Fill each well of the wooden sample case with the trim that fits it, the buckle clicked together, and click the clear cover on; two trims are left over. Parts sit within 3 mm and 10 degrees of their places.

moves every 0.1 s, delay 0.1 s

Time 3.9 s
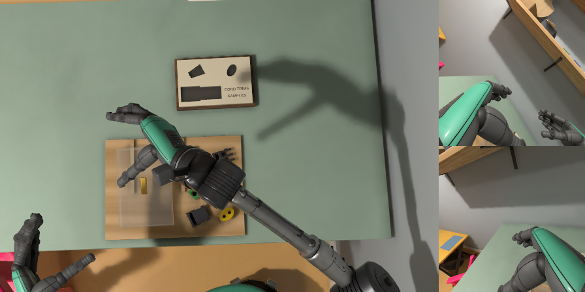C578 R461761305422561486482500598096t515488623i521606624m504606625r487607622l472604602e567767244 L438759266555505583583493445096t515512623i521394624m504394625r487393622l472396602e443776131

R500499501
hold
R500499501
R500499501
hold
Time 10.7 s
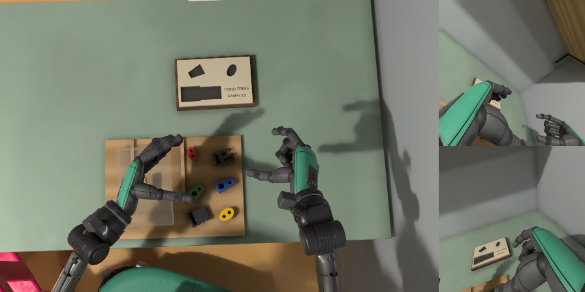C578 R525792310434566536545497589051t515499625i515587622m507544575r490540567l479539559e560800195 L487786302598505521522493403096t515512623i521394624m504394625r487393622l472396602e404803195

R478520482499483491500t500511486i500496492
R477520481499483490500t501510485i501498495
R477520481500483490500t500506498i501497499m500500499r500500499
R477521481500483491500t499497502i500500499
R477521481499484491500t499501499i500498499
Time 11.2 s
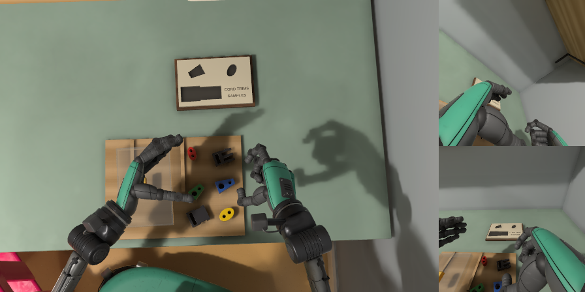C578 R513804298439578515514492599030t516515612i516577608m507544574r490540566l479539559e565797191 L487786302598505521522493403096t515512623i521394624m504394625r487393622l472396602e404803195

R477520481499484491500t500510494i501492497m500500498r500501498l500500499
R477519481499483491500t500502495i500501500m499500500r500501500l500500501
R476520481499483491500t500497499i499503501r500500501
R476521481499483490500t500496499i499505501
R476521481499484490500m500500501
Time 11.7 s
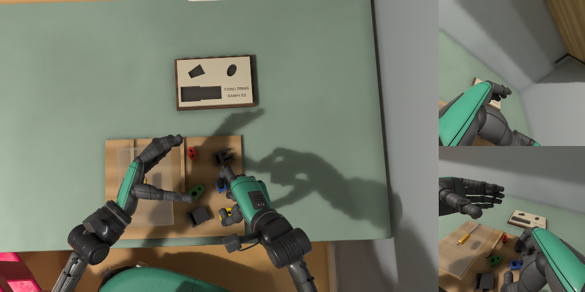C578 R502815288451587497483494598029t516516608i516577608m506544574r490540566l478539560e566796192 L487787302598505521522493403096t515512623i521394624m504394625r487393622l472396602e404803195

R476520481499484491500t500501499
R477519481499484491500
R478519482499484491500
R484514487500489494500
hold
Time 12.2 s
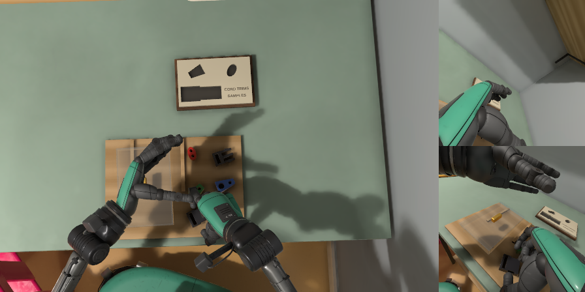C578 R491825278469594485456500590029t516517607i516578607m506544574r490540566l478539560e565797195 L487787302598505521522493403096t515512623i521394624m504394625r487393622l472396602e404803195

R499500499500499500500
hold
hold
R500508502500502500500
R499516503500504500500
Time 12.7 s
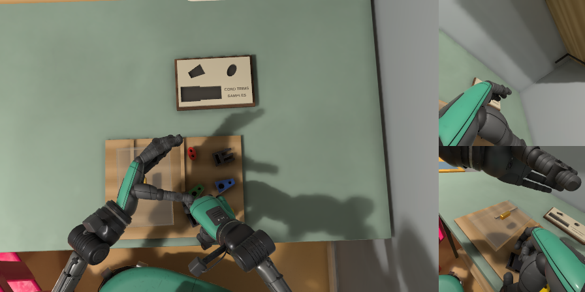C578 R490826277469594485455500589029t516517607i516578607m506544574r490540566l478539560e565797195 L487787302598505521522493403096t515512623i521394624m504394625r487393622l472396602e404803195

R499519502
R500515501
R500509500
R500504499
hold
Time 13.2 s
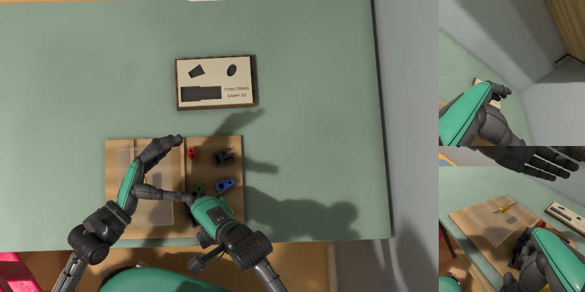C578 R490833278469594486458500591029t516517607i516578607m506544574r490540566l478539560e563798194 L487787302598505521522493403096t515512623i521394624m504394625r487393622l472396602e404803195

hold
hold
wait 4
Rt501506499i500495500 L488505510499500507500e489500511
L475510521498500514500e481500521
Ri501495500 L467512528498499518500e478500528
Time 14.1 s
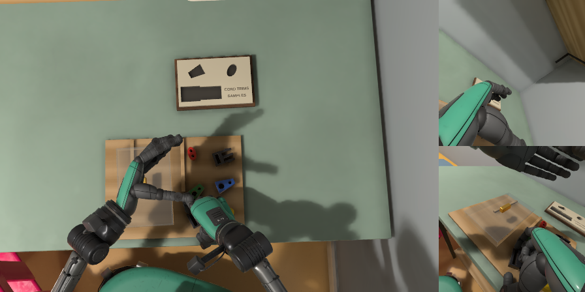C578 R490833278469594486458500591025t516520606i516575607m506544574r490540566l478539560e563798194 L484788304597511521522494403096t515512623i521394624m504394625r487393622l472396602e401803199

Ri501495500 L467514529498499519500
Ri500495500 L467514530498499519500
Rt500501500i500495500 L467514530497499519500
Rt500498500i500499500r500500499l501500499 L467514529497499520500
R500498499t500502499i501497498m500500498r500500498l501500498 L467514528497499520500
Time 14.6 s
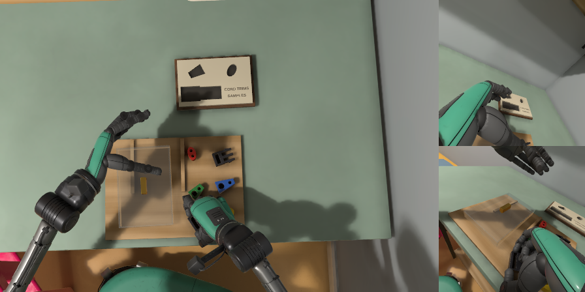C578 R490833278469594486458500591019t516522606i517569608m506544574r490540566l478539560e563798194 L467796318588542521525497403096t515512623i521394624m504394625r487393622l472396602e390801214

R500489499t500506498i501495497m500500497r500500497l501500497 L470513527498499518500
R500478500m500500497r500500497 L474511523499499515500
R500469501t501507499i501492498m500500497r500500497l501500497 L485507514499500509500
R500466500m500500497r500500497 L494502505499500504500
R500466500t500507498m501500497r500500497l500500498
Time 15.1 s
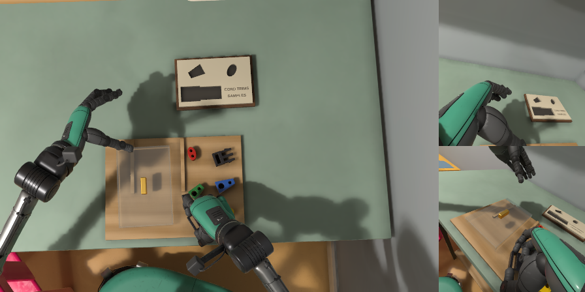C578 R490824278469594486458500591018t517523606i517569607m506544570r490540562l479539556e565797196 L454803329575563520526500403096t515512623i521394624m504394625r487393622l472396602e384798224

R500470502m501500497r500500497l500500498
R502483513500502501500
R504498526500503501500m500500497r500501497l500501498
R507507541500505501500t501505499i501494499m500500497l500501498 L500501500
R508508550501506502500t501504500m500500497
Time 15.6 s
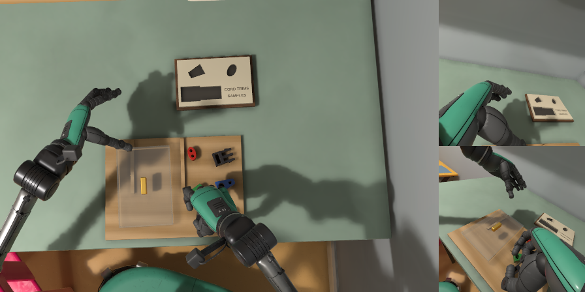C578 R491815285468594487460500592008t517530604i518561605m507544566r490540558l479540553e563796204 L454802329575563520526499403096t515512623i521394624m504394625r487393622l472396602e384798224

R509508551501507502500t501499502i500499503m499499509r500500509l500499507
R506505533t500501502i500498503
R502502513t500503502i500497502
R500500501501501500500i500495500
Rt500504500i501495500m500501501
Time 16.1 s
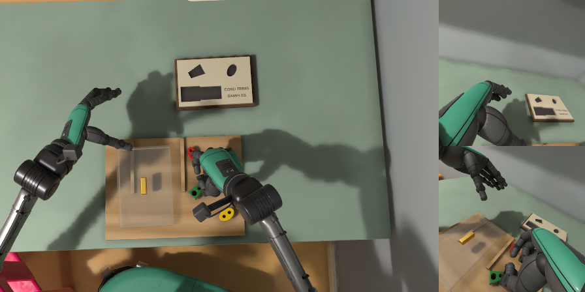C578 R494818301465593489467498594001t518534607i519557608m506543574r490540566l478539559e559795212 L454803329575563520526499403096t515512623i521394624m504394625r487393622l472396602e384798224

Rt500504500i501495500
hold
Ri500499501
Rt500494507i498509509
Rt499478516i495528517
